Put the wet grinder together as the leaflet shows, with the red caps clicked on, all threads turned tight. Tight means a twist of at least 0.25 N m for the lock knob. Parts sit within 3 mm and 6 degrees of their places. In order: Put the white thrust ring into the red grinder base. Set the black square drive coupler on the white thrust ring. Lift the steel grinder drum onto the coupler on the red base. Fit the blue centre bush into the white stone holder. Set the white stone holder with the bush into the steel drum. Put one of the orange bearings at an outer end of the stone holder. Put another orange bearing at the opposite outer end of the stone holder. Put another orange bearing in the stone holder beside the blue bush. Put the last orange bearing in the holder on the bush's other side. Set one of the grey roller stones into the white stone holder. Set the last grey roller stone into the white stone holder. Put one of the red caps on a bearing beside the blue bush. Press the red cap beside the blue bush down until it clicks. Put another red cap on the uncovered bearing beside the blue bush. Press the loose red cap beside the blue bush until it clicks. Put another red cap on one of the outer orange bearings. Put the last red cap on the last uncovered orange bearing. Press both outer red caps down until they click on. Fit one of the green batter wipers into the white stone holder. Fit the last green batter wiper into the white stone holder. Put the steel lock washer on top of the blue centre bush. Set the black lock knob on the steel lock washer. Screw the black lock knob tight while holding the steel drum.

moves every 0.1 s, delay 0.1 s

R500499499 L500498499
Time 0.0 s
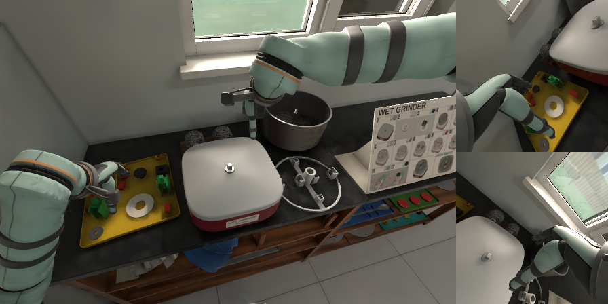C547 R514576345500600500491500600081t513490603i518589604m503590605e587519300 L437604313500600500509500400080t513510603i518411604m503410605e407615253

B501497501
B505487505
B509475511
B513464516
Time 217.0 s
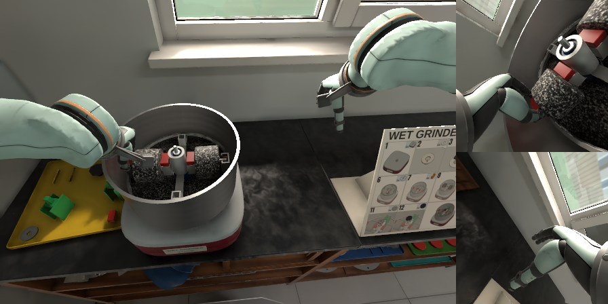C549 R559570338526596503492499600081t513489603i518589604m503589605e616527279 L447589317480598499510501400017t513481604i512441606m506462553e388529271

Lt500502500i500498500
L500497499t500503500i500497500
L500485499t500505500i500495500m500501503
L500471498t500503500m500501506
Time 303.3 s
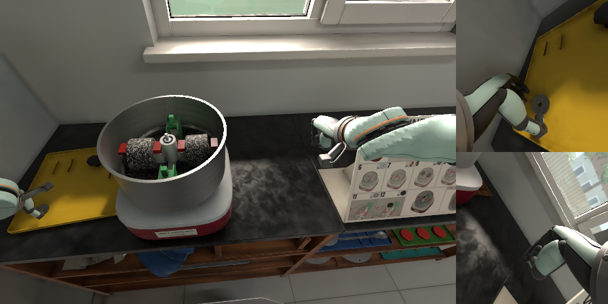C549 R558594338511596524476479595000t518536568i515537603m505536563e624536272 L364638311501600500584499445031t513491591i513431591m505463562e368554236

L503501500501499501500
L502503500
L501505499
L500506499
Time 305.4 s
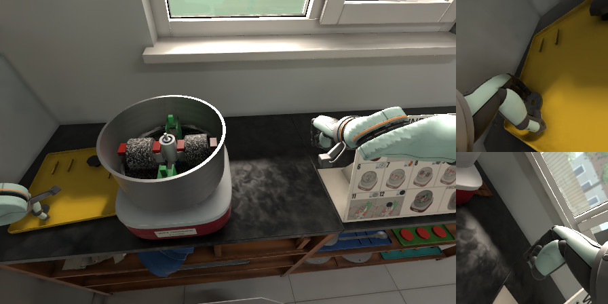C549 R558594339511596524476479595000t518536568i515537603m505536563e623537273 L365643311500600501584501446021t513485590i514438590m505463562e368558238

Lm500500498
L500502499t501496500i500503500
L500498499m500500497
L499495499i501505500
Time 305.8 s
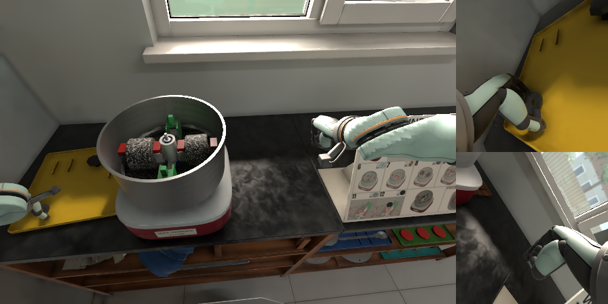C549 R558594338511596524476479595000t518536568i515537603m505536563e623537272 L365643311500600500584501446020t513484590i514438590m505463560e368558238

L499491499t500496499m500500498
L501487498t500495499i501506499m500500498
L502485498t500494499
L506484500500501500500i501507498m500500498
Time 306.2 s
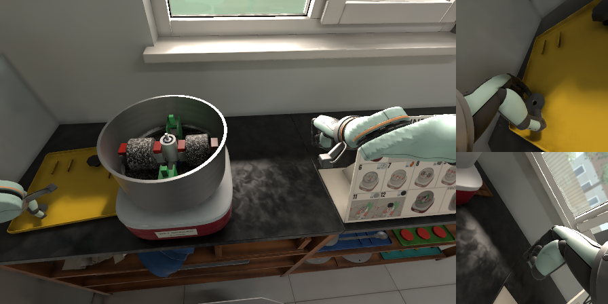C549 R558593338511596524475479595000t518536568i515537603m505536563e624536272 L365639311500600500584500446020t514484591i514439592m505463558e368555237

L513482502500502500500t500493498i501508497
L520476504500504500500
L525470504500505499500t500491497i501509496m500500499
L528465505501505499500
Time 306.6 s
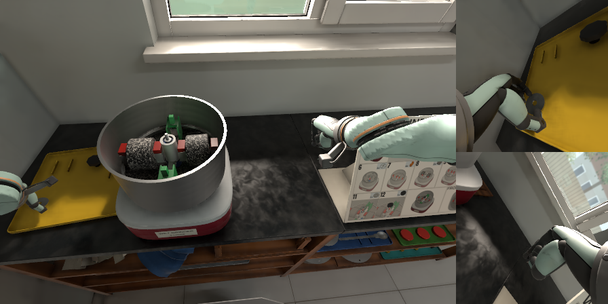C549 R558593338511596524475479595000t518536568i515537603m505536563e624536272 L371631312500600501582500442020t513484591i514439592m505463556e368552236

L530463505501505499500t500490497i501511496m500499498
L531462505500506499500
L531462505500506499500t500488496i502512495
Re499500501 L531462506501506499500e503489508
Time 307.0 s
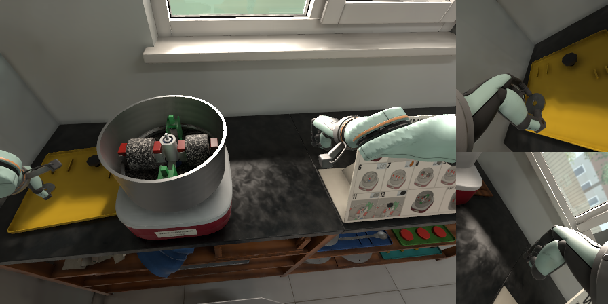C549 R558593338511596524476479595000t518536568i515537603m505536563e624536272 L384615315501600501577500436020t513484591i514439592m505462554e368546236

L531462505501506499500
L531462505500506499500t501488496m500500499
L531463505500506499500
L531464505500506499500
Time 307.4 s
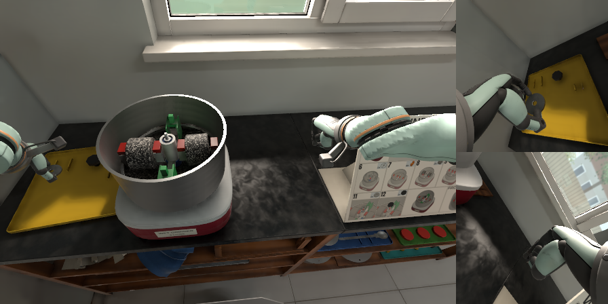C549 R558593338511596524476479595000t518536568i515537603m505536563e624536272 L398598317502600502570500429020t513484591i514439592m505462554e369541239

L532463506501506499500
L532463506501505499500
L532464506500505499500
L533466505500506499500
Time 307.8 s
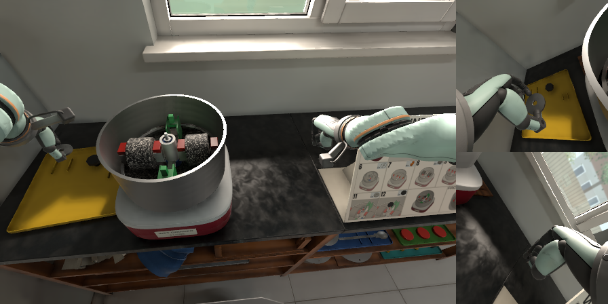C549 R558593338511596524476479595000t518536568i515537603m505536563e624536272 L412583320503600503564500423020t513484591i514439592m505462553e372539246

L535468506501507499500
L539478507501508499500
L544489508500508499500
L546496508501509499500
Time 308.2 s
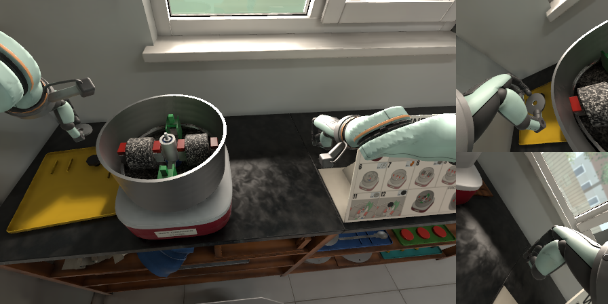C549 R558593338511596524476479595000t518536568i515537603m505536563e624536272 L428572324505600503556500417020t513484591i514439592m505462553e377537258

L547499508501509498500
L547502508501509498500
L546504508501509498500
L541505507501508498500
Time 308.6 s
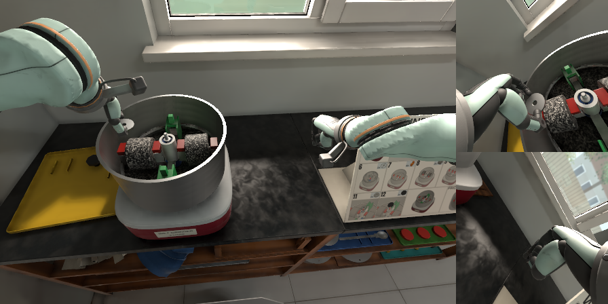C549 R558593338511596524476479595000t518536568i515537603m505536563e624536271 L449573328507600503544500410020t513484591i514439592m505462553e387538273

L536506505500507498500
L526506504500505499500
L516506502501503499500
L507503500
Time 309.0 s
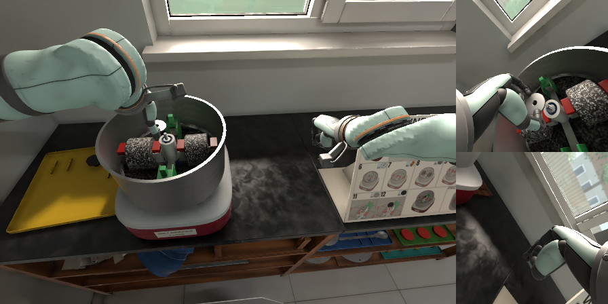C549 R558593338511596524476479595000t518536568i515537603m505536563e623536271 L463576331509600502535499407020t513484591i514439592m505462553e396540282

hold
hold
hold
L500498499
hold
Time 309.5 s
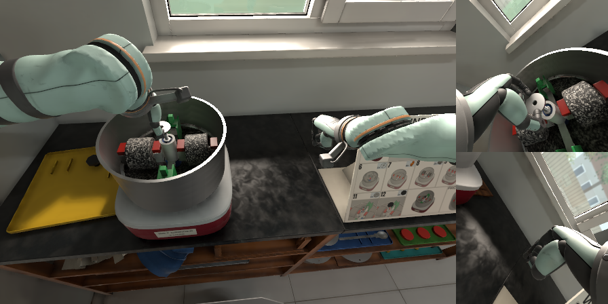C549 R558593338511596524476479595000t518536568i515537603m505536563e624536271 L464576331509600503535500406020t513484591i514439592m505462553e398541283

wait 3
L499499499
L498499498
L498499498
hold
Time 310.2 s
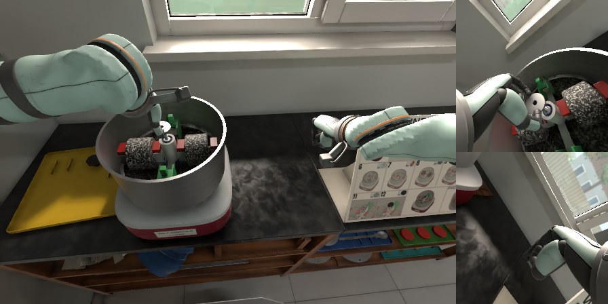C549 R558593338511596524476479595000t518536568i515537603m505536563e623536271 L464576331509600503535500406020t513484591i514439592m505462553e397541283

hold
hold
Lt499488496m500500499
hold
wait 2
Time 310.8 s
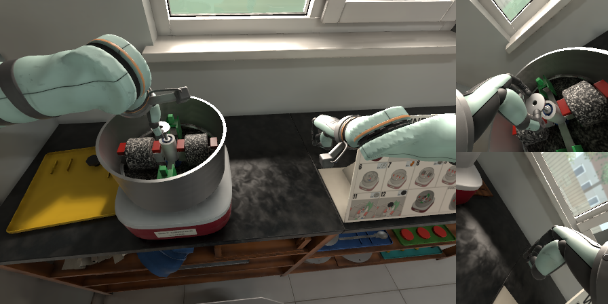C549 R558593338511596524476479595000t518536568i515537603m505536563e624536271 L464577331509600503535500406020t512484591i514439592m505462553e397541283

L501498497500501497500e498508499
L502498496501501493500
L503499495501500492500
L503499495501500492500
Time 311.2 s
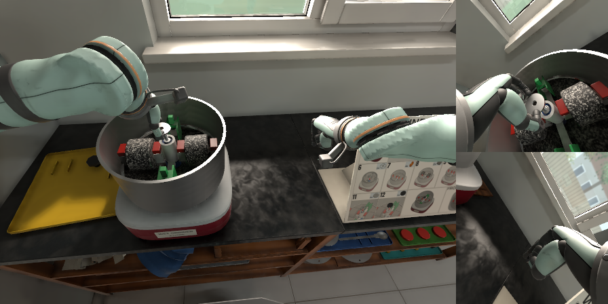C549 R558594338511596524476479595000t518536568i515537603m505536563e623536272 L465577330514599504534498406020t511483591i514439592m505462552e396544283

hold
hold
hold
hold
hold
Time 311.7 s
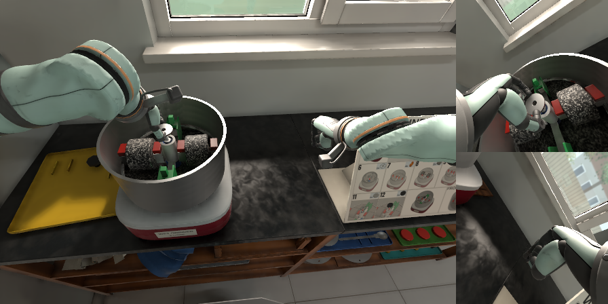C549 R558594338511596524476479595000t518536568i515537603m505536563e623536272 L466577330521598504534497406020t511483591i514439592m505462552e394546282

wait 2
Lt502488496
hold
L500499498
L500502498499500499500
L500504499
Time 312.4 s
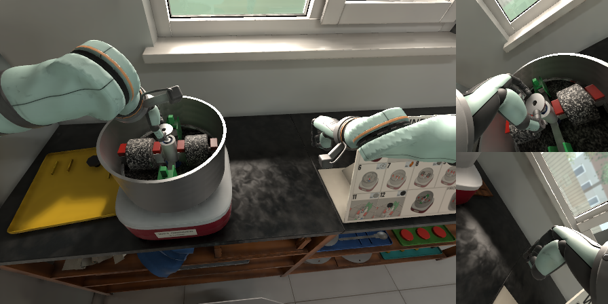C549 R558594338511596524476479595000t518536568i515537603m505536563e623536272 L466577330521598504534497406020t512484591i514439592m505462552e394546282

L500506499
L500507499
L500505499
hold
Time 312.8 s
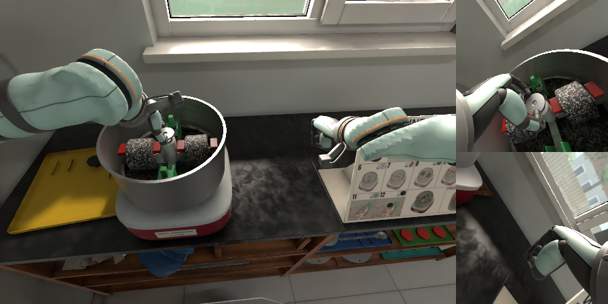C549 R558594338511596524476479595000t518536568i515537603m505536563e623536272 L466580330522597503534496406020t512484591i514439592m505462552e394548282

hold
hold
L499503499
L499506499
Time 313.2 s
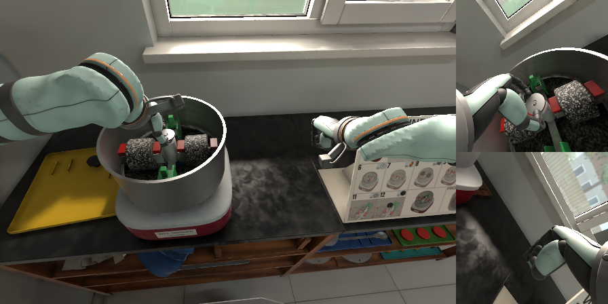C549 R558594338511596524476479595000t518536568i515537603m505536563e623536272 L466581330522597503534496406020t512484591i514439592m505462552e394548282

L500506498
L500505498
hold
hold
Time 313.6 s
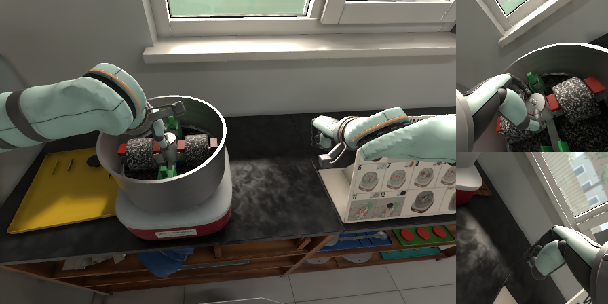C549 R558594338511596524476479595000t518536568i515537603m505536563e623536272 L466584330522597504534496406020t512484591i514439591m505462552e394550282

hold
Ri499505502
Rt500501506i498512503m500500503
Rt498493525i499527505m499505519
Rt496473536i501539502m499524537
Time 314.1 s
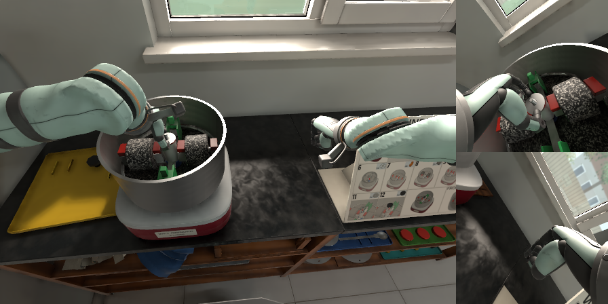C549 R558594338511596524476479595000t518537571i514543605m505536565e623536272 L466584330522597504534496406020t513484591i514439591m505462552e394550282

Rt495457529i501539499m500546538
Rt497460514i502529496m500547524
Rt499474501i502516496m499528507
Rm499515500
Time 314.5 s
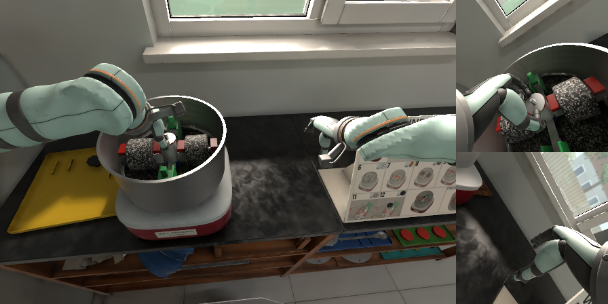C549 R558594338511596524476479595073t513496605i516584606m504580606e623536272 L466584330522597504534496406020t513484591i514439591m505462552e394550282

Rt500496499m499507499
Ri501503499
L500500499t501491498i502509497
L500501499t500497499i500503499
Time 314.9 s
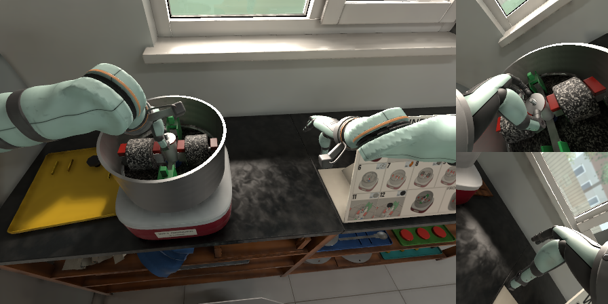C549 R558594338511596524476479595081t513490603i517586605m503589605e623536272 L466584330522597504534496406020t513484591i514439591m505462552e394550282

L500502499t500501500i500499500
L500502499t500502500
Lt500503500i500498500
Lt499503500i499497500
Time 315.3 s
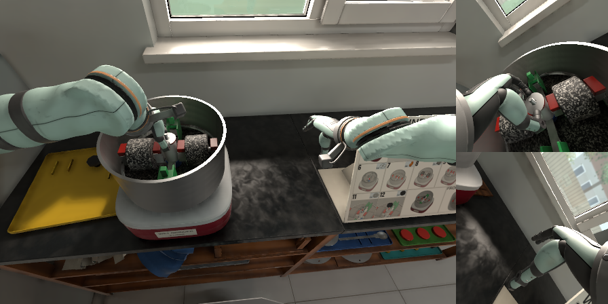C549 R558594338511596524476479595081t513490603i518587605m503589605e623536272 L466585330522598503534496406022t513485591i514438591m505462552e394551282

L499498499t498505500i499493500m500500502
L499491498t498505500i499493500m500501505
L500485498t500504500m500502506
L500488499t502502500m500501506
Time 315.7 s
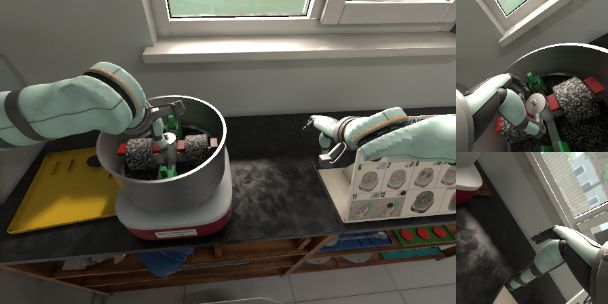C549 R558594338511596524476479595081t513490603i518587605m503589605e624536272 L466583329522597503534496406030t511490591i513432591m505463556e394550281

Lt502500500m500500505
hold
hold
Lt500500501i500499502m500500502
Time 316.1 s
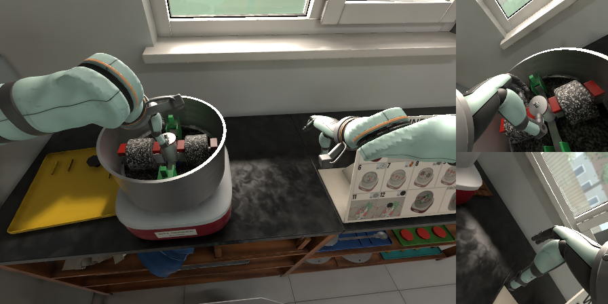C549 R558594338511596524476479595081t513490603i518587605m503589605e623536272 L466581330522597503534496406031t513491591i513430591m505464561e394548282

Lt501503506i500495508m499499511
Lt502510511i502488512m498488529
Lt501516511i503485510m498469539
Lt501516507i505489506m499451532
Lm500461516
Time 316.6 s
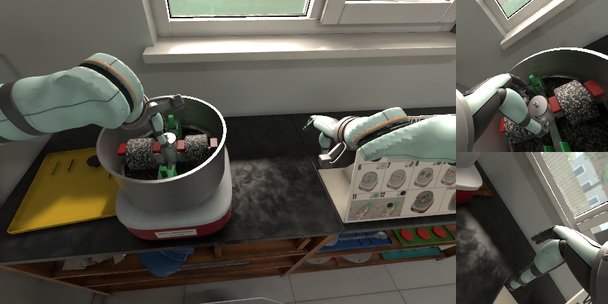C549 R558594338511596524476479595081t513490603i518587605m503589605e623536272 L466581330522597503534496406051t514500602i514418603m504454590e394548282

Lt499505499i502497500m500476502
Lm500489499
Lt498501500
hold
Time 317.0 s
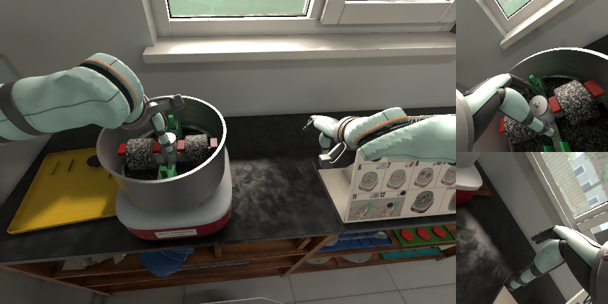C549 R558594338511596524476479595081t513490603i518587605m503589605e623536272 L466581330522597503534496406080t514510603i517411604m503414605e394548282

Lt499496501i500501500m500501500
L494492500t500488501i500507501m500508500
L486482503500501501500t500484501i500512501m500512500
L472475508499503502500t500486501i500514501m500512500
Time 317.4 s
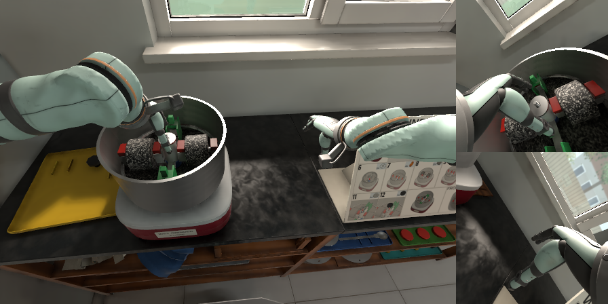C549 R558594338511596524476479595081t513490603i518587605m503589605e623536272 L465580330522597503534496406080t513507604i517413605m503413605e393548281

L458473512499505503500t500494500i500512500m500512500
L447480515500505504500t500496500i500505500m500505500e478502477
L442490517500506505500t500500499i500499500m500501500e478509476
L441498517500506505500t500493500i500503500m500501500e482510478
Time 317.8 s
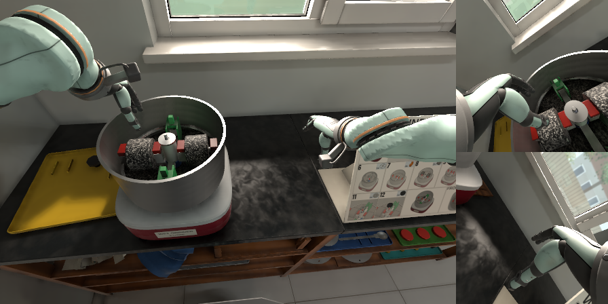C549 R558594338511596524475479595081t513490603i518587605m503589605e623536272 L445570336517599501527496404053t513494605i517428605m503427605e383546270

L443502516500506505500t500499500i501500500m500501500
L451512514501505505500t500492500i500506500m500503500
R500499499 L460524511501504504500t500501500i500501500m500502500
L465536510500503504500t500502500
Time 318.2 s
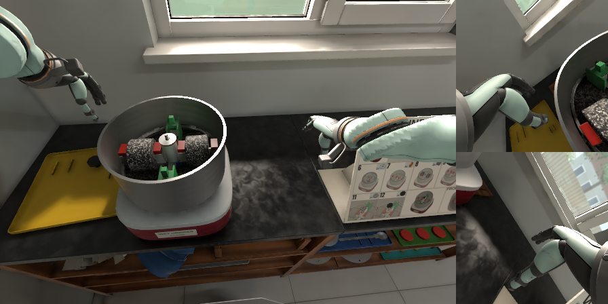C549 R558594338511596524475479595081t513490603i518587605m503589605e624536272 L424573342511599499520497402049t513490604i518429605m503428605e379549264

L466545510500503503500
L467550509501504503500
L467551509501504503500
L468552509501503503500
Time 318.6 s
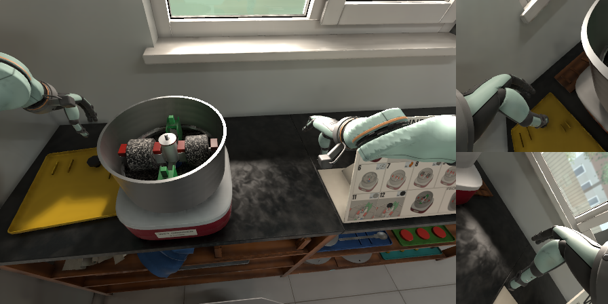C549 R558594338511596524475479595081t513490603i518587605m503589605e624536272 L408592347507600499514498401049t513492604i518430605m503429605e376559258

L470552508501503503500
L472552508501503503500
L473551508501502503500
L478542506501502503500
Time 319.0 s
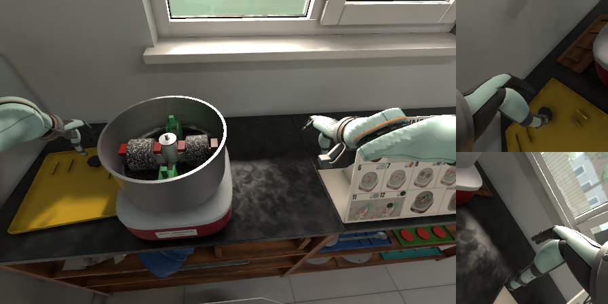C549 R558594338511596524475479595081t513490603i518587605m503589605e624536272 L394615351503600499509499400049t513492604i518430605m503429605e377570256

L485529504
L492515502
hold
hold
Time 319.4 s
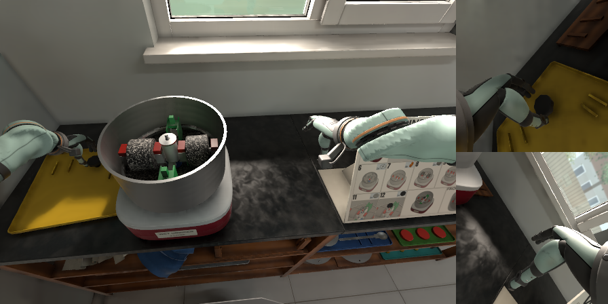C549 R558594338511596524475479595081t513490603i518587605m503589605e624536272 L387630353501600499508499400049t513492604i518430605m503429605e380577257

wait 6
L501498499
hold
L501498499
hold
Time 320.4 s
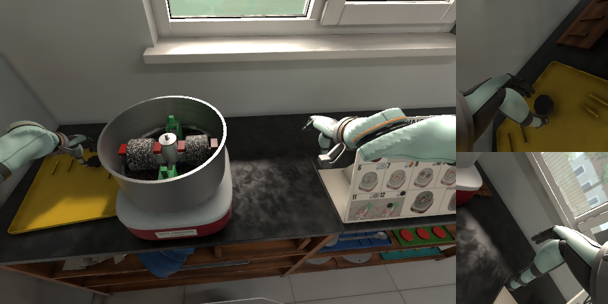C549 R558594338511596524476479595081t513490603i518587605m503589605e624536272 L387630354500600500508500400049t513492604i518430605m503429605e380577257

hold
L501503500500501500500
L502507501500501501500
L502509500
L501509499
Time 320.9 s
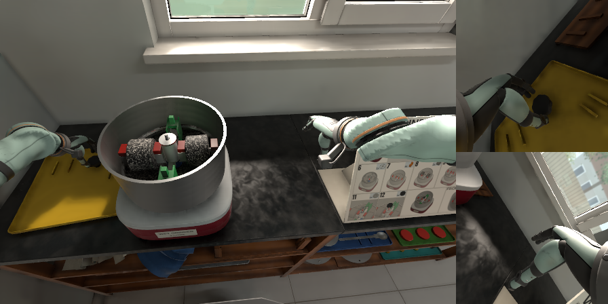C549 R558594338511596524476479595081t513490603i518587605m503589605e624536272 L387632354500600500507500400049t513492604i518430605m503429605e380578258

hold
L500500499
hold
hold
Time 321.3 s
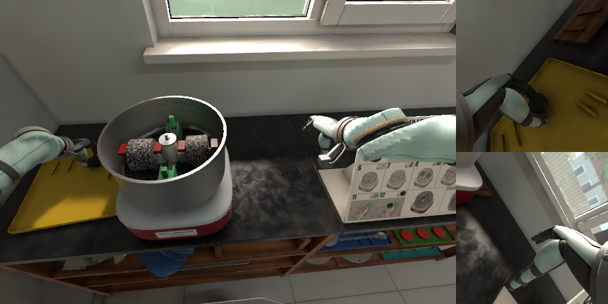C549 R558594338511596524475479595081t513490603i518587605m503589605e624536272 L387634354499600500507500400049t513492604i518430605m503429605e381579258

R492495499500493501500t500502501i500498501m500497500 L501499499t500497500i500503500m500503500
R483490498501486502500t500508501i500492500m500492500 L501500499t500491500i500508500m500508500
R474485497501479503500t500512501i500489500m500488500 L500500499t500498500i500503500m500503500
R466481497501473504500t500511501i500490500m500488500 Lt500494500i500503500m500502500
